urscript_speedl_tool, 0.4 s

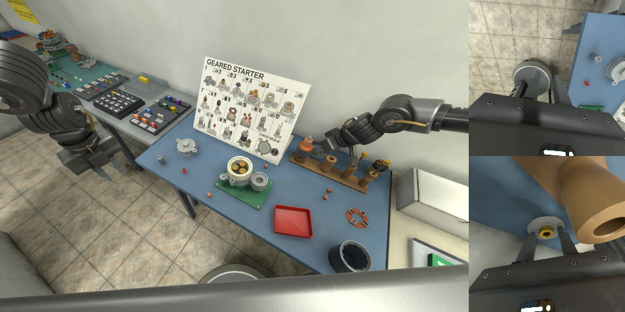R 346 541 470, -19 90 40, -90 0 -44, 42. L -342 418 274, 0 100 0, 65 0 76, 26. Base. Camera 560, 0 78 63, 100 0 0

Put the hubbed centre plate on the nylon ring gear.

speedl(in_tool([-0.002, 0.000, -0.003, 0.00, 0.00, 0.00]), a=5) # right
rq_move(202) # right
speedl(in_tool([0.000, 0.000, 0.000, 0.00, 0.00, 0.00]), a=5) # left
rq_move(196) # left
set_base([0.000, 0.000, 0.000])
